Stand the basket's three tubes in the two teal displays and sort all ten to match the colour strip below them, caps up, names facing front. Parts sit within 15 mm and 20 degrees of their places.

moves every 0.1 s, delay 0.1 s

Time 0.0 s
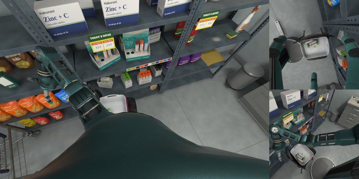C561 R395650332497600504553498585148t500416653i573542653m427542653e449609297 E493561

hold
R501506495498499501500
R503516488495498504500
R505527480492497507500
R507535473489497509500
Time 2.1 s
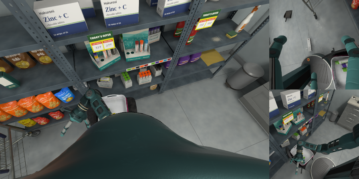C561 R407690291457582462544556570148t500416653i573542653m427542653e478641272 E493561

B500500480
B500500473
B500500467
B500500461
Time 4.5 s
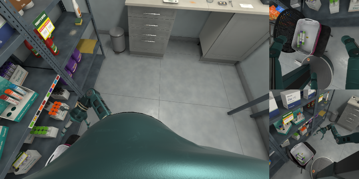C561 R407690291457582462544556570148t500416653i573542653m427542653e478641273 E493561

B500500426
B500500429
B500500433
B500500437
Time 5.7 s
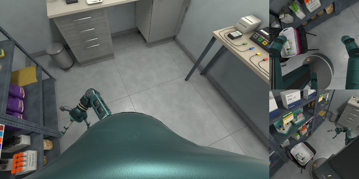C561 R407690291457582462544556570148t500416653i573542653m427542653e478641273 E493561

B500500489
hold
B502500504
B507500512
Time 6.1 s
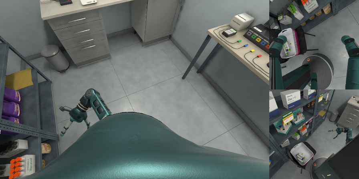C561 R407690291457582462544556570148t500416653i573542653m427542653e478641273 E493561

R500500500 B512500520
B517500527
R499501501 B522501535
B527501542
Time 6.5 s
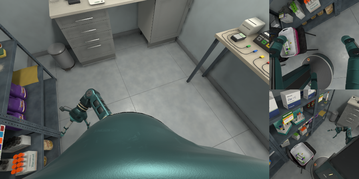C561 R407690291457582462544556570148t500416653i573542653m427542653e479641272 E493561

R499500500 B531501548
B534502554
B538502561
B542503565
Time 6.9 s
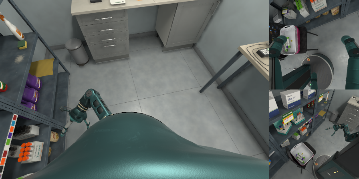C561 R406690291457582462544556570148t500416653i573542653m427542653e478641273 E493561

B545503569
B547503573
R499500500 B549504576
B551504580
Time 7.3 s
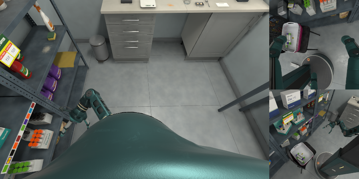C561 R406690291457582462544556570148t500416653i573542653m427542653e478641272 E493561

R499500499500499500500 B552504581
B552504581
B553505584
B553505583
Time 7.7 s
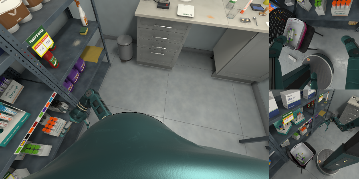C561 R406689290457582462544556570148t500416653i573542653m427542653e479641270 E493561

B553504580
B552504578
B549504577
B547504574
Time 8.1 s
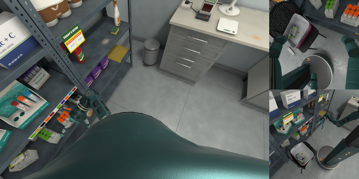C561 R406690290457582462544556570148t500416653i573542653m427542653e478641272 E493561

B545504570
B542503565
R500500500 B539503559
B535503553
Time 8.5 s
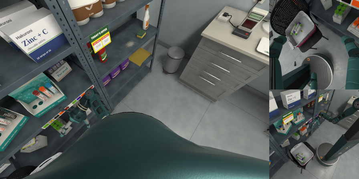C561 R407690290457582462544556570148t500416653i573542653m427542653e478641272 E493561

R500500500 B531502548
B527502540
B522502533
B517502526
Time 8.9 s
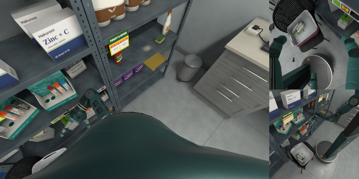C561 R407690290457582462544556570148t500416653i573542653m427542653e479641271 E493561

R501500500 B513501518
B508501511
R501499500500501500500 B503501506
B500501509
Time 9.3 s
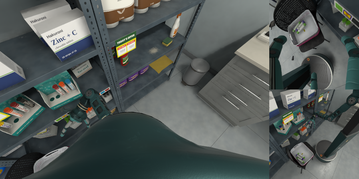C561 R407690291457582462544556570148t500416653i573542653m427542653e478641272 E493561

B500501520
B500501533
R499501500 B500501544
R499501500 B500501553
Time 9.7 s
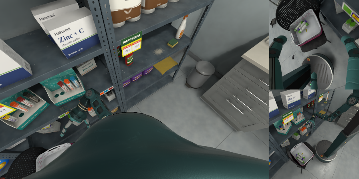C561 R407690291457582462544556570148t500416653i573542653m427542653e479641273 E493561

R499500499 B500501561
B499501568
B499501574
B500501577
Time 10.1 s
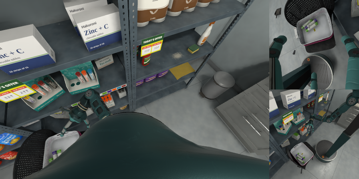C561 R407690290457582462544556570148t500416653i573542653m427542653e479641273 E493561

B500501578
R500500500 B499501576
B499501574
B499502570
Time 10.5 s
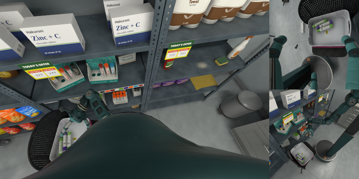C561 R407690290457582462544556570148t500416653i573542653m427542653e479641273 E493561

B499502563
B499502554
B499502544
R501500501 B499502533
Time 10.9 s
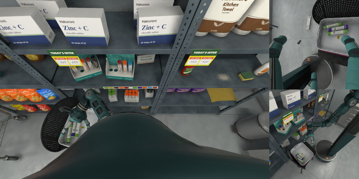C561 R407690290457582462544556570148t500416653i573542653m427542653e478641272 E493561

B499502522
hold
R501500501
hold
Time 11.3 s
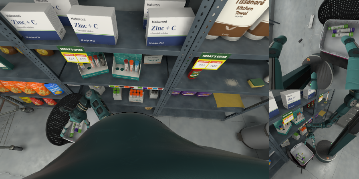C561 R407690291457582462544556570148t500416653i573542653m427542653e478641272 E493561

hold
hold
hold
B500500500 E506493
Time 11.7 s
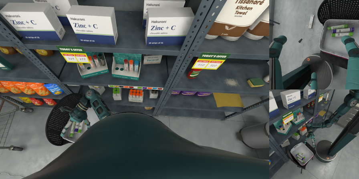C561 R407690291457582462544556570148t500416653i573542653m427542653e478641272 E493561

E525472
E549446
E563430
E558437
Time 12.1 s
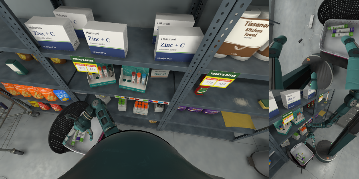C553 R415692300452582468553556564148t500416653i573542653m427542653e483643273 E500553

hold
hold
hold
hold
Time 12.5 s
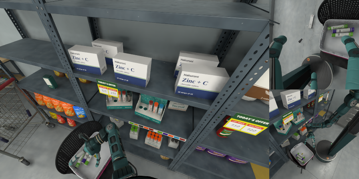C543 R427696311448582476562556555148t500416653i573542653m427542653e490647273 E509543

hold
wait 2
R502502506502503502500t500504500i496498500m504498500
R505504512505505504500t500510500i492495500m508495500
R507506517508508506500t500511500i490494500m510494500
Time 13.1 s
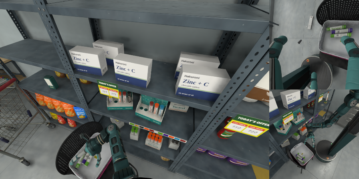C543 R428697313445581481563556554141t500421653i568539653m432539653e491647273 E509543

R509506522510510508500t500509500i491495500m509495500
R510507524511511508500t500507500i491495500m509495500
R511507524511512507500t500506500i491495500m509495500
R512507524512512506500t500505500i491495500m509495500
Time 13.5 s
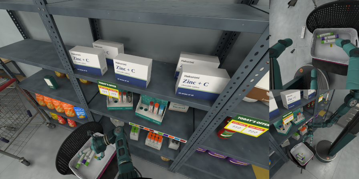C543 R431699323435576500565555553118t500431653i558533653m442533653e494648270 E509543

R514506523513512506500t500506500i491495500m509495500
R515505523513512505500t500507500i490495500m510495500
R515505523513512504500t500508500i490494500m510494500
R516504523514512503500t500508500i490494500m510494500
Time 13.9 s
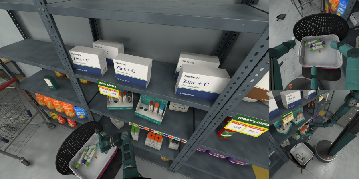C543 R437701334431568525570551551095t500439653i546527653m454527653e498650266 E509543

R518504521514512502500t500508500i490494500m510494500
R519503521514512501500t500508500i489494500m511494500
R520502521513512500500t500509500i489494500m511494500
R521502519513512499500t500512500i489494500m511494500
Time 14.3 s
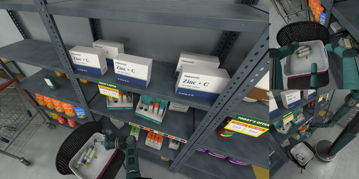C543 R445702344436558550577543548069t500450653i534520653m466520653e500651263 E509543

R522501519514512498500t500512500i490494500m510494500
R523501518514512497500t500513500i495497500m505497500
R523501517513511496500t500513499i496498499m504498499
R524500517513511495500t500502499i497498499m503498499
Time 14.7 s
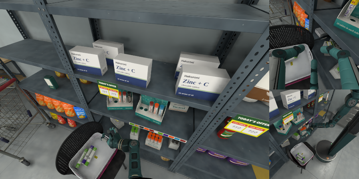C543 R457703354451547573587529540041t500468653i524514653m476514653e501652259 E509543

R525499517513512494500t500504498i492495497m508495497
R526498515513512493500t500504500i499500500m501500500
R526498514512511492500t500503501
R525498513511510492500t500503501
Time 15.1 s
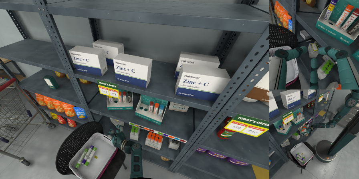C543 R468702361468535588595513529033t500472652i520512652m480512652e502652257 E509543

R524498512510510492500t500502499i498499499m502499499
R519498509508508493500t500506497i491495496m509495496
R513498505506505495500t500501500i501501500m499501500
R507499503i504502502m496502502
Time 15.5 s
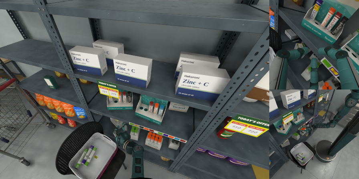C543 R477701365481527594598502519025t500476651i516509650m484509650e502653256 E509543

R502500501501501499500
hold
hold
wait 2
R500499500
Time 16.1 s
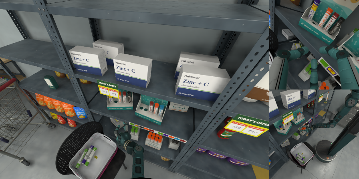C543 R478701365483526595598500518034t500474652i522512653m478512653e502653256 E509543

Re500504498
hold
Re500507496
Re500509495
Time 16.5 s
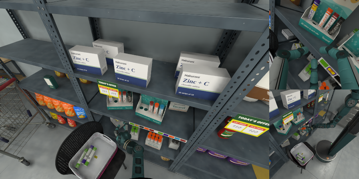C543 R478699365483526595598500518034t500474652i522512653m478512653e502653255 E509543

Re500510495
Re500510495
Re500511495
Re500512495
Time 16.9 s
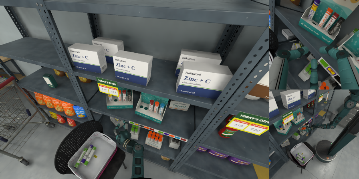C543 R478695365483526595598500518034t500474652i522512653m478512653e502653253 E509543

Re500513495
Re500514495
Re500515495
Re500516495
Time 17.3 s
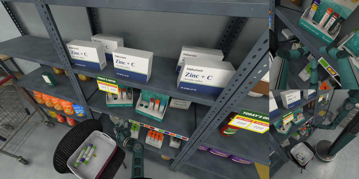C543 R478690365483526595598500518034t500474652i522512653m478512653e502653251 E509543

Re500517495
R500499500e500518495
Re500519496
Re500520496
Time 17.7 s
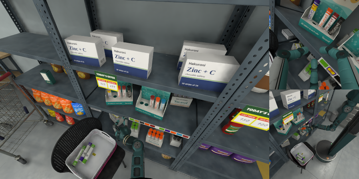C543 R478682365483526595598500518034t500474652i522512653m478512653e502654249 E509543

Re500520497
Re500520498
Re500520499
Re500520499
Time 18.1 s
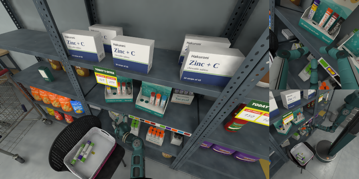C543 R478673365483526595598500518034t500474652i522512653m478512653e502654248 E509543

Re500520500
Re500520501
Re500520501
Re500520502
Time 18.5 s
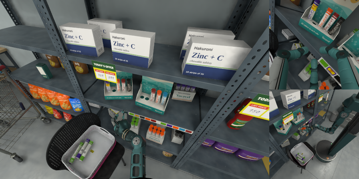C543 R478664365483526595598500518034t500474652i522512653m478512653e502654248 E509543

Re500520503
Re500520503
Re500520504
Re500520505
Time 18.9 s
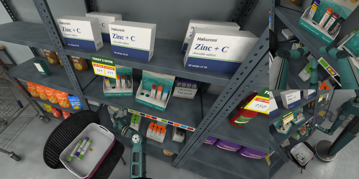C543 R478656365483526595598500518034t500474652i522512653m478512653e502653248 E509543

Re500520506
Re500520506
Re500520507
Re500520508
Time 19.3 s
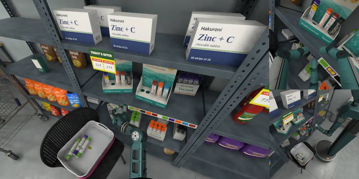C543 R478646365483526595598500518034t500474652i522512653m478512653e502653251 E509543

Re500520509
Re500520509
Re500519510
Re500519511
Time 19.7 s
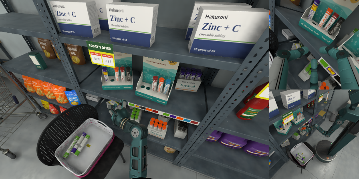C543 R478637365483526595598500518034t500474652i522512653m478512653e502653255 E509543

Re501519512
Re501519512
Re501518513
Re501518513
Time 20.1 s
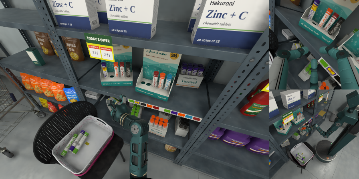C543 R478628365483526595598500518034t500474652i522512653m478512653e502652260 E509543

Re501517514
Re501517515
Re501517516
Re501516517
